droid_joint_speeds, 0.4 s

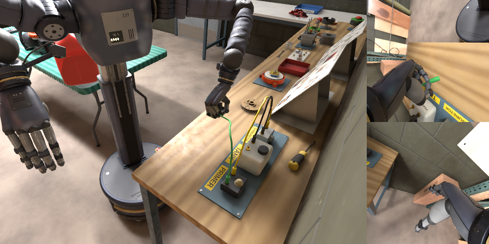R joints -26 121 19 115 82 -42 51, 523 -342 271, 0 0 -100, 100 0 0, 96, tips 15 -12 123, 21 106 124, 4 106 125, -13 107 122, -28 104 102. L joints 84 58 -104 109 91 -45 -67, 499 203 93, 42 13 -90, 24 94 25, 0, tips 18 -37 107, 19 -52 108, 7 -44 65, -10 -42 58, -22 -41 52. Torso joints 767. Base. Camera 977 -294 626, -64 43 -63, 56 83 0

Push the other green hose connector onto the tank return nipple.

[0.00, 0.00, 0.00, 0.00, 0.00, 0.00, 0.00, 0.00, 0.000, 0.000, 0.000, 0.000, 0.000, 0.000, 0.000, 0.000, 0.000, 0.000, 0.000, 0.000, 0.000, 0.000, 0.000, -0.03, -0.12, 0.08, 0.04, -1.03, 0.26, 0.96, 1.00, 0.002, -0.004, -0.003, 0.002, 0.002, 0.000, 0.000, -0.004, -0.002, 0.000, 0.000, 0.000, -0.001, -0.002, -0.002, 0.000, 0.000, 0.000, 0.000]
